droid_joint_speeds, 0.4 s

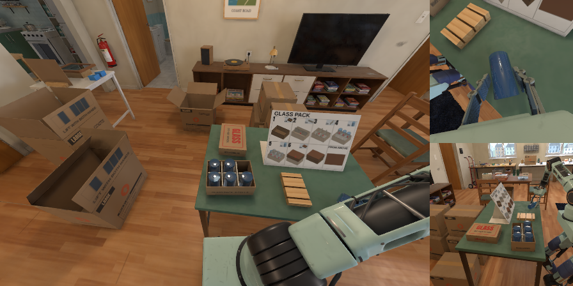R joints 73 60 -17 74 43 80 -151, 218 -485 32, 43 42 -80, 70 -71 0, 62. Torso joints 309. Base. Camera 1 132 667, 70 -2 -72, -3 -100 0

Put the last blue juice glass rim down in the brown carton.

[-0.51, -0.39, -0.22, 0.57, -0.20, -0.74, 0.18, 0.55, 0.000, 0.000, 0.000, 0.000]
